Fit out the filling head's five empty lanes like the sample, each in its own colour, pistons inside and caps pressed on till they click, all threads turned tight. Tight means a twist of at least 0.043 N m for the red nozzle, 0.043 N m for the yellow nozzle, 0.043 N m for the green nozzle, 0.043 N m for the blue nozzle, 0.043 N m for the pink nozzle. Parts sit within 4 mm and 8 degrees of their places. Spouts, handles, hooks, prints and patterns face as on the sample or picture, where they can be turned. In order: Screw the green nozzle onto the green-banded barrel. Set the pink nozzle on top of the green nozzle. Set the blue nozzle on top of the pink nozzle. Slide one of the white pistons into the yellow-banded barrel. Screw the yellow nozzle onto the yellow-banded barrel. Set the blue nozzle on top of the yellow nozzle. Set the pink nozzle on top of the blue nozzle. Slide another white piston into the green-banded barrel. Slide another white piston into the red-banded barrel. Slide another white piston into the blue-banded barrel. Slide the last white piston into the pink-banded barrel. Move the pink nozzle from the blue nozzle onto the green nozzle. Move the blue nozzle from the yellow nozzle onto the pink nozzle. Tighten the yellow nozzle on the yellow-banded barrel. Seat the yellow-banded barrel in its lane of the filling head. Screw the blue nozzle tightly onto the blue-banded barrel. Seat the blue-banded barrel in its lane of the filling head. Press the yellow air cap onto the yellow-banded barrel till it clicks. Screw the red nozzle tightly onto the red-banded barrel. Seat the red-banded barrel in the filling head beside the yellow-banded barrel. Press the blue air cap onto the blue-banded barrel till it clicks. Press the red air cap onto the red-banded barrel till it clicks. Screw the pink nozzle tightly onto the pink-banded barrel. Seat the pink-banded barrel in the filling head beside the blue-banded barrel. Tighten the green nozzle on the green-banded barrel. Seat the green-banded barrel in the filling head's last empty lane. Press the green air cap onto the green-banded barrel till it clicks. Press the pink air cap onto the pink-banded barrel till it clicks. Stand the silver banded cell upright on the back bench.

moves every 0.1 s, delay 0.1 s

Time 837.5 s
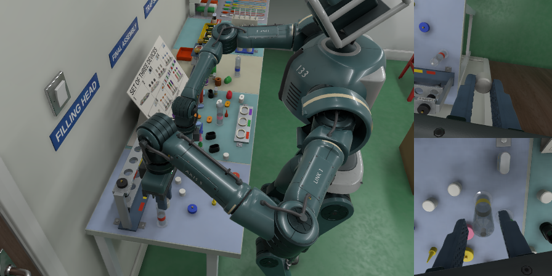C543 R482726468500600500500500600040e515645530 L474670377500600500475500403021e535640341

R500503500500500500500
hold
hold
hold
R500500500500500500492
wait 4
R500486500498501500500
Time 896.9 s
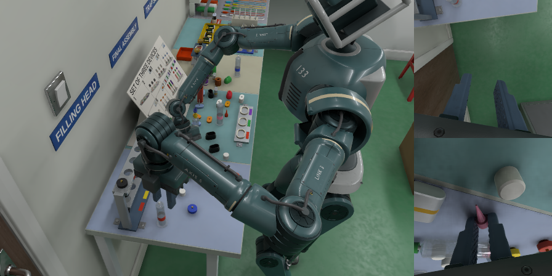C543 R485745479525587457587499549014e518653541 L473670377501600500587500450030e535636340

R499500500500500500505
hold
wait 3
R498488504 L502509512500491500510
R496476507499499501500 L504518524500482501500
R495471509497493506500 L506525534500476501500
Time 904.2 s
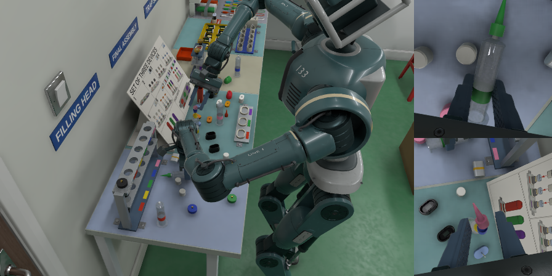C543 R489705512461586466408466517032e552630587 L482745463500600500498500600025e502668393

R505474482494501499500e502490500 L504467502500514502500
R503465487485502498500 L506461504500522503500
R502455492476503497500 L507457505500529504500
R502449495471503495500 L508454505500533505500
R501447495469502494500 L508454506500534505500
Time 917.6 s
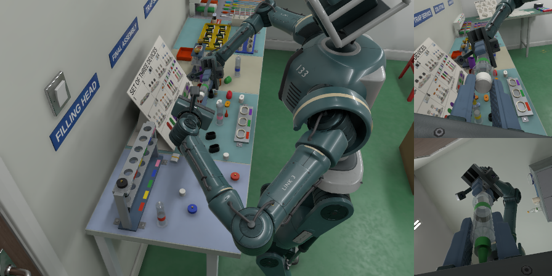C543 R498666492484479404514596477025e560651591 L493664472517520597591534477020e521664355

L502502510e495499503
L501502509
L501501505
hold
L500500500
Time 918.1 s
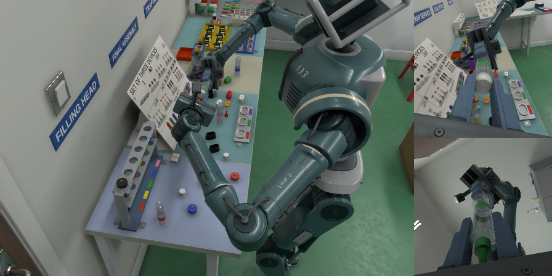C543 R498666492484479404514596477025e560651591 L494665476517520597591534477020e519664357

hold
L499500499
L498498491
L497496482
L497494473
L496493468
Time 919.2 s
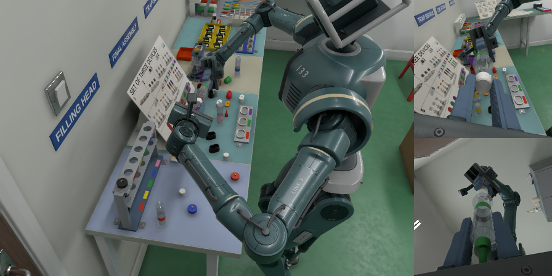C543 R498666492484479404514596477025e560651591 L492662462517520597591534477020e527661349

L505505527
L503504519500499500500
L502503513
L502502511
L501502510
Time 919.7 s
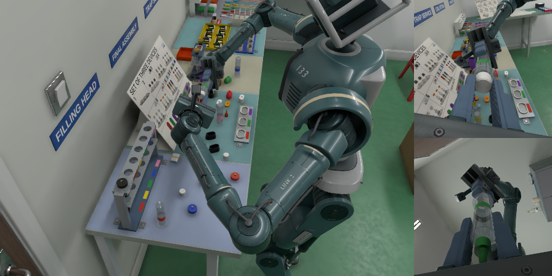C543 R498666492484479404514596477025e560651591 L494665474516520597592533478020e521664355

L501502506
hold
hold
L501501503
L501501505500500500517
hold
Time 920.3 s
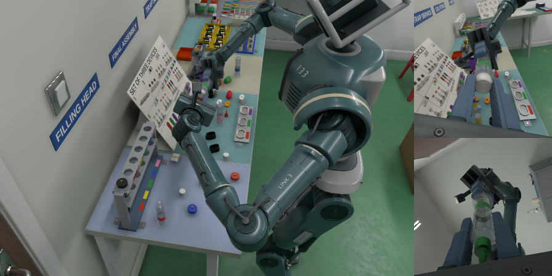C543 R498666493483479404514596477025e560651591 L494665476516520597592534478020e520664357

hold
L501501501
L501501499
L499498486
R500499501501500501500 L495495470498500499500e515490481
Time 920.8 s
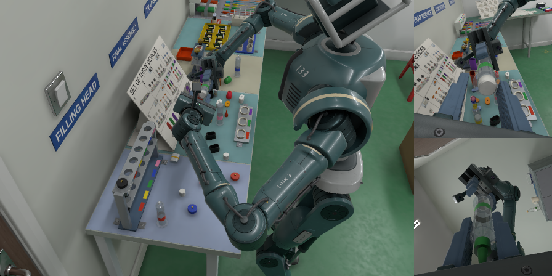C543 R498666492484480403514596477025e560651591 L494665477516520597592534478037e519664357

R505500511507500502500 L492498458491498495500e517478477
R510501523515501504500 L491502452483496491500e517472478
R514502534522501507500 L491504449477495488500e516469480
R517502542527499508500 L489506447474493487500e513472485
R519502545529497509500 L488507446473490488500
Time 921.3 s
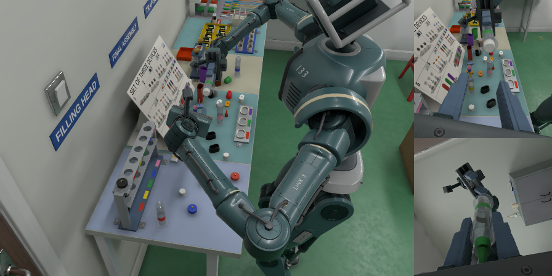C543 R502667501483499401507600498025e570643596 L490665454515539591596517477037e528653346

R519502547529496509500 L488506445472489489500
R519503547529495508500 L488506445473488490500
R519505549531494507500 L488506444473486491500
R518512547533492507500 L488505443473485492500
R516521544534490507500 L488504443474484494500
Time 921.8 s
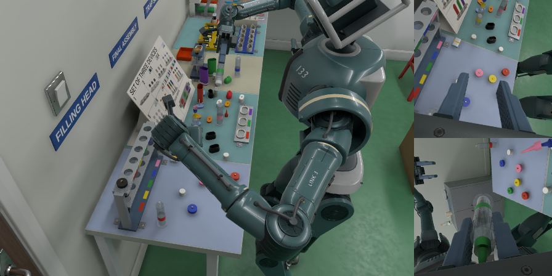C543 R513668527486549414490586550025e592637599 L483668424510576564599490497037e533644341

R512533536534488505500 L487504443474483495500
R509542527534487504500e493493499 L487503443474482496500e500491500
R506548518532486503500e484490499 L487503444475482498500e500491499
R504551512530486502500 L488502444475482500500
R503552510528487500500 L490501453479485501500
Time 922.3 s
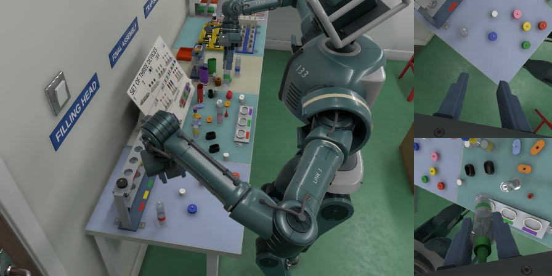C543 R519687544494590457468539586025e591636599 L477670393504597524593488534037e535639341

R502547510526488499500 L492501467485489502500
R502537508521490499500 L495501482491494501500
R501526505515493499500
R500514503508496499500e487503498
hold
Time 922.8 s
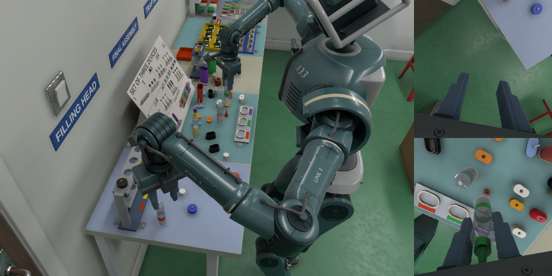C543 R520710549500600498451502587025e575633597 L473670377500600500586500551037e535639341

hold
hold
R500500500 L500500500
R500502500
R501508501
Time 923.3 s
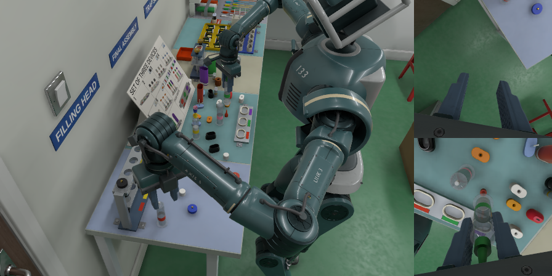C543 R520711549501600500450500586025e574634596 L473670377500600500586500551037e535639341

R501514501499500501500
R500516500
R500514500
R500513500
R500514500
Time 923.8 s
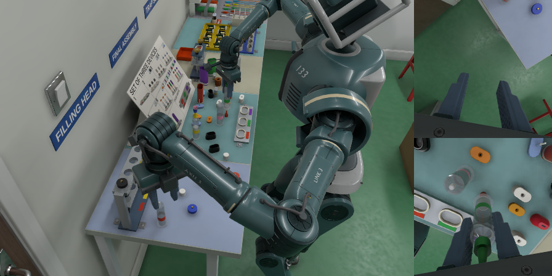C543 R521718549500600499450501586025e573636596 L473670377500600500586500551037e535639341

R501518500e497511500
R500522500
R500522501
R500520500
R501513500
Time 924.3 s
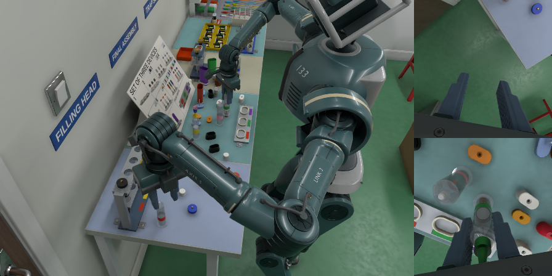C543 R521727549500600499450501586025e570640596 L474670377500600500586500551037e535639341

hold
hold
R500502500
R500500500
R500488500
R500474500
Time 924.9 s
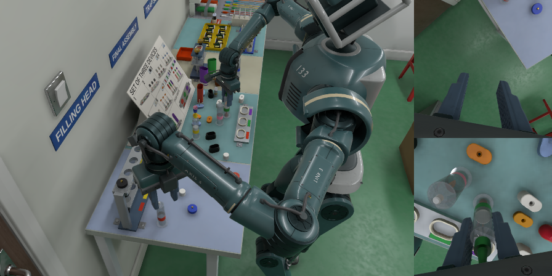C543 R521729549500600499450501586025e570641596 L473670377500600500586500551037e535639341

R500464500
R500460500
R499456501502501501500
R499452500504502501500e505485500
R497450497505502501500e499482499
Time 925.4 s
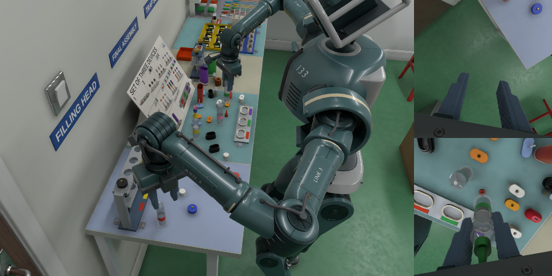C543 R520707549499600501450498587025e576637597 L473670377500600500586500551037e535639341

R494452493506502501500e489479495
R487460483509503502500e471476489
R480468473512503504500
R476478466513504504500
R473484463513504505500
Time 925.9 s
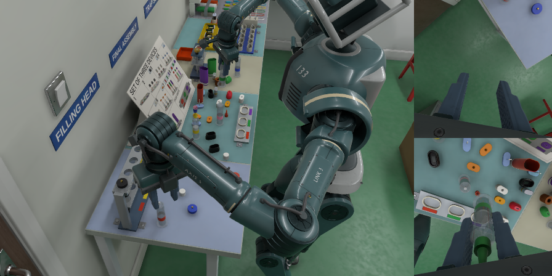C543 R514685540494598518456481588025e564624592 L473670377500600500586500551037e535639341

R472487461513504505500
R473488461513504506500e451478449
R473488461512504506500e459480446
R473487461512504506500
R473486460513503506500
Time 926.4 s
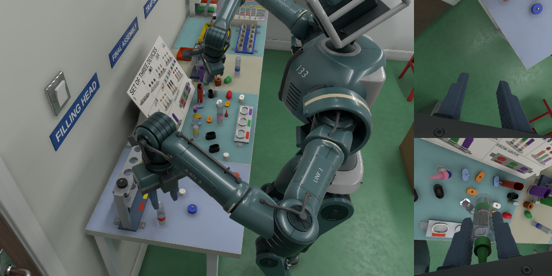C543 R499677519488590542466456583025e536612566 L473670377500600500586500551037e535639341

R473486460513503506500e478482434
R474487461512503506500e488477430
R475486462512503507500e494483431
R479489469510502506500e496495446
R484492477507501504500
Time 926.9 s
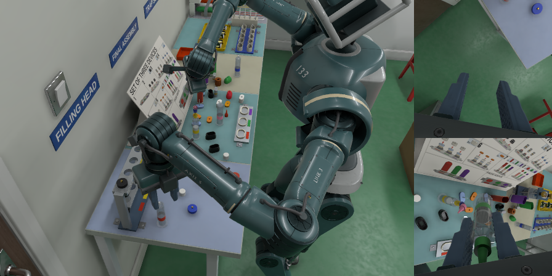C543 R483669497482574565478433571025e524603525 L473670377500600500586500551037e535639341

R491496488504500502500
R497499497501500501500
hold
hold
R509511498502500501500
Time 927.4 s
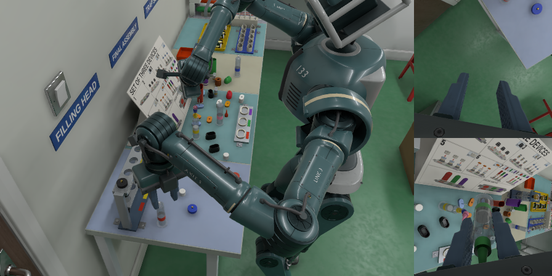C543 R481668494481572567480430569025e524604520 L473670377500600500586500551037e535639341

R518524497503501501500
R524533496504502502500
R526537497504502502500
R521535501504502501500
R512528507503501501500
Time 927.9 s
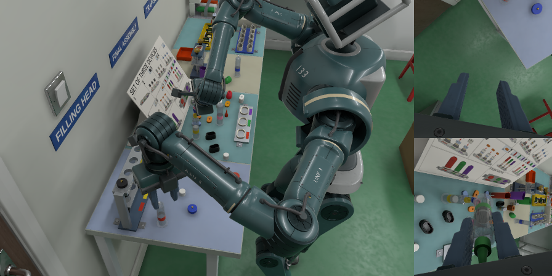C543 R492685493481566573484425564025e521611515 L474670377500600500586500551037e535639341

R504521513
R499517516
R497514515
R496511512
R498506507
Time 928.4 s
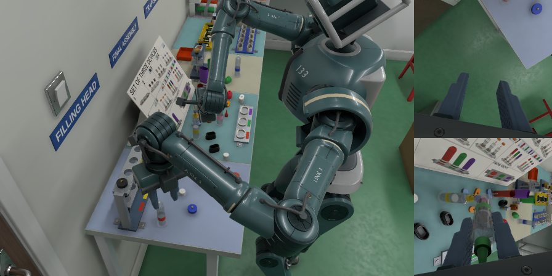C543 R492695500481565574485424563025e519615518 L473670377500600500586500551037e535639341

hold
R500500500
hold
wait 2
R499503503499501499500
R499505506497501499500
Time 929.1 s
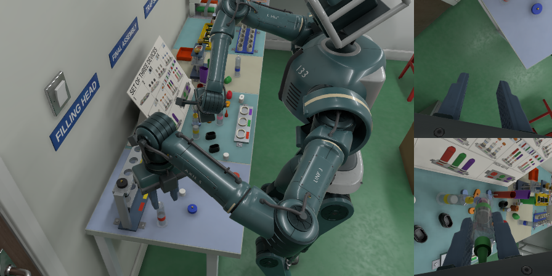C543 R492695501481565573485424563025e519615518 L473670377500600500586500551037e535639341

R497504508493501497500
R497503507488502495500
R497504507485504493500
R497505507485504493500
R497504505490502496500
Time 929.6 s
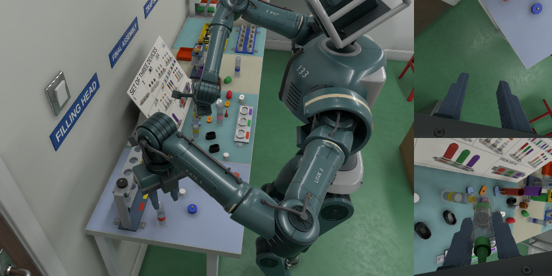C543 R491695504487575565483434573025e519614528 L474670377500600500586500551037e535639341

hold
hold
R500504503495501498500
R499505506491502497500
R499506507490501498500
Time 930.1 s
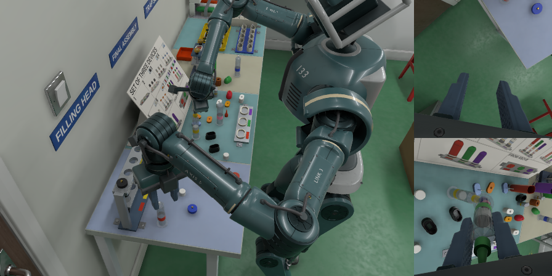C543 R490696505492582557483443580025e520614535 L474670377500600500586500551037e535639341

R499507507492501498500
R500508506494501498500
R500508505494501499500
R500508505494500499500
R500506505494500499500
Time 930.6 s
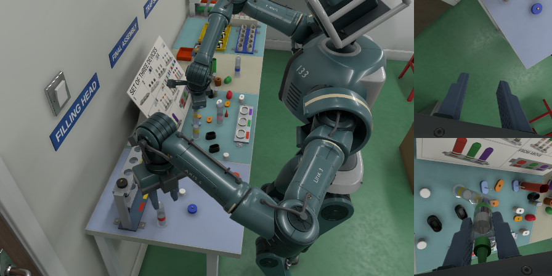C543 R489698509495588546483454587025e522616543 L474670377500600500586500551037e535639341

R500505503495500499500
hold
hold
hold
R500504503497500500500
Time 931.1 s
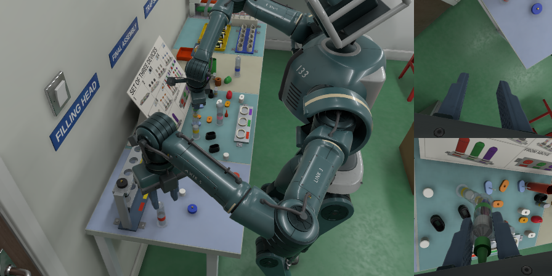C543 R489699510495591541483459590025e523616547 L474670377500600500586500551037e535639341

R500505504494500499500
R500505505493500499500
R500506504493500499500
R500506503493500499500
R501506503494500499500
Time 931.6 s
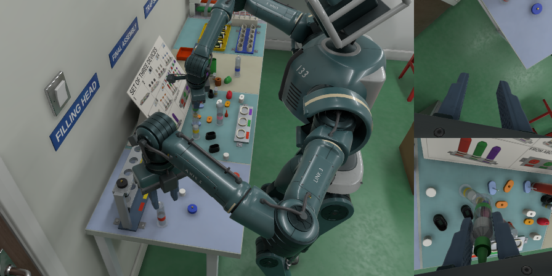C543 R489700511496594533483467593025e525617553 L474670377500600500586500551037e535639341

R501505503495500499500
R500505503495500499500
hold
hold
hold
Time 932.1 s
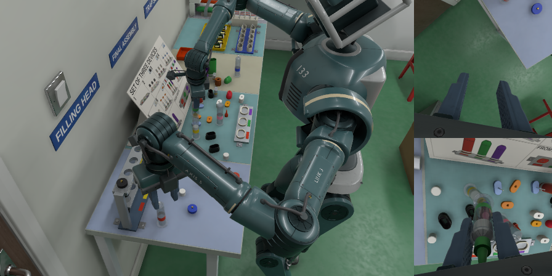C543 R489700513496597525483474595025e527619558 L474670377500600500586500551037e535639341

R501498498501500500500
R502491495504500500500
R501486491508499501500
R501485488512499501500
R501487486513500501500e491487466
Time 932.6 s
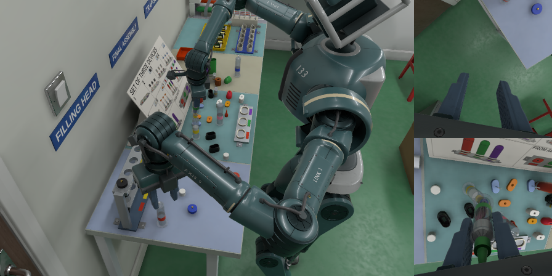C543 R490697511496595531482469593025e526616554 L473670377500600500586500551037e535639341

R501490485514500502500
R501491485515500502500
R502490483514500501500
R502486480511500501500
R502484478508500501500
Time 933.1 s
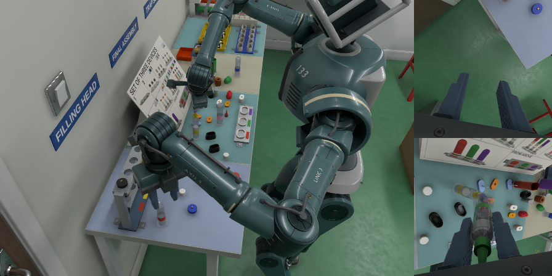C543 R490691502494583555483445582025e521612533 L473670377500600500586500551037e535639341

R503485476502501501500
R503491476496501501500
R504515476488503501500
R505541477480505501500
R505552478476505500500
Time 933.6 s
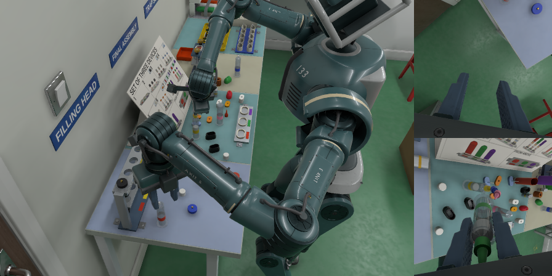C543 R492688489494584554487446583025e520612524 L474670377500600500586500551037e535639341

R505553477476505500500
R506552476476506500500
R506549477477506499500
R505540481480504499500
R504530485485503499500
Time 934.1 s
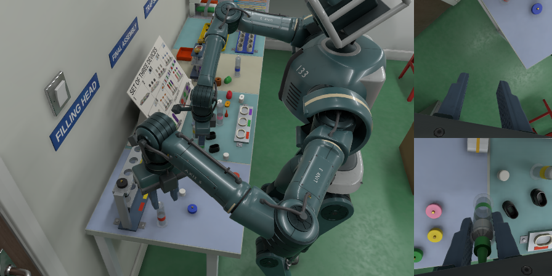C543 R494717476497599513497487599025e516630534 L473670377500600500586500551037e535639341

R502516492492502499500
R500505498
hold
hold
R500506500e499499495
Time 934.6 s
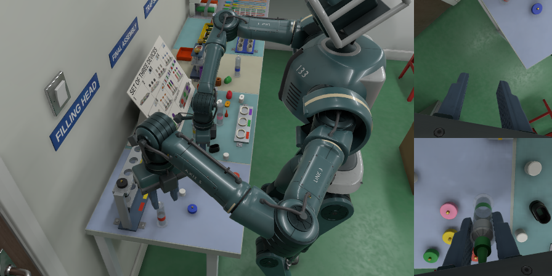C543 R495725472499600499499501600025e516637538 L473670377500600500586500551037e535639341

R500513500e499505496
R499514500e499508496
R499511501500500501500e499507498
R500505501e500503498
R501502501500500500515
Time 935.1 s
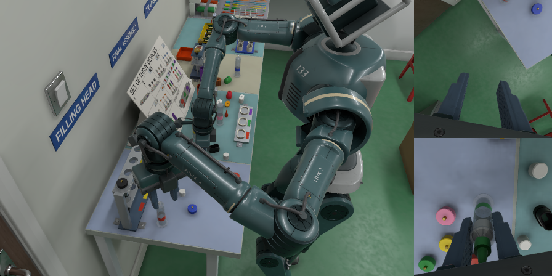C543 R495730472498600499499501600025e516640536 L473670377500600500586500551037e535638341

hold
hold
R500500500
hold
hold
R500487500 L497511509500500500503
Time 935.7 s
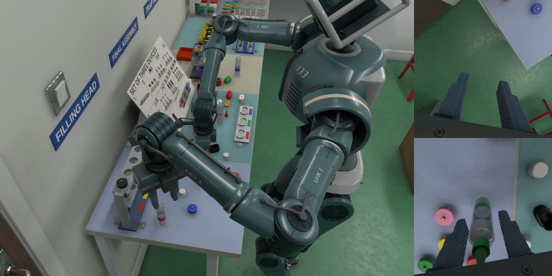C543 R495731472498600499499501600040e516640536 L474670377500600500586500551037e535639341

R500474500 L495522518
R499468500 L493530525
R500467500 L491534529
R502466501500501500500 L491537532
R507469505500502500500 L491537532
